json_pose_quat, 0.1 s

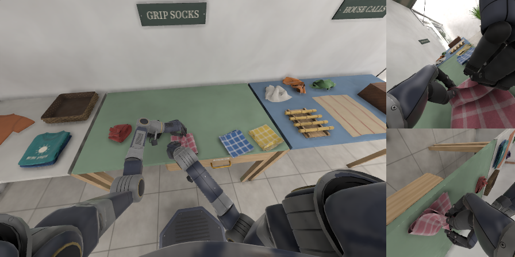R 458 17 869, 71 -36 -61, 11 91 -41, 0, tips 13 42 124, 22 51 126, 1 50 127, -13 47 122, -28 49 109. L 557 -5 857, 7 -48 -88, -12 87 -48, 0, tips 15 -37 124, 21 -51 126, 9 -51 127, -12 -47 122, -28 -49 110. Base. Camera 108 -8 1491, 61 -7 -79, -12 -99 0
{"right": {"position": [0.458, 0.017, 0.869], "rotation": [0.386, -0.030, 0.897, -0.214], "gripper": 0.000, "thumb": [0.013, 0.042, 0.124], "index": [0.022, 0.051, 0.126], "middle": [0.001, 0.050, 0.127], "ring": [-0.013, 0.047, 0.122], "little": [-0.028, 0.049, 0.109]}, "left": {"position": [0.557, -0.005, 0.857], "rotation": [0.017, -0.069, 0.966, -0.248], "gripper": 0.000, "thumb": [0.015, -0.037, 0.124], "index": [0.021, -0.051, 0.126], "middle": [0.009, -0.051, 0.127], "ring": [-0.012, -0.047, 0.122], "little": [-0.028, -0.049, 0.110]}, "base": [0.000, 0.000, 0.000]}

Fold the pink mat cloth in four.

{"right": {"position": [0.458, 0.009, 0.873], "rotation": [0.387, -0.013, 0.901, -0.198], "thumb": [0.019, 0.075, 0.107], "index": [0.019, 0.031, 0.117], "middle": [0.006, 0.038, 0.120], "ring": [-0.013, 0.048, 0.122], "little": [-0.028, 0.050, 0.109]}, "left": {"position": [0.557, -0.016, 0.858], "rotation": [0.019, -0.068, 0.969, -0.235], "thumb": [0.019, -0.070, 0.109], "index": [0.019, -0.031, 0.117], "middle": [0.005, -0.038, 0.120]}}
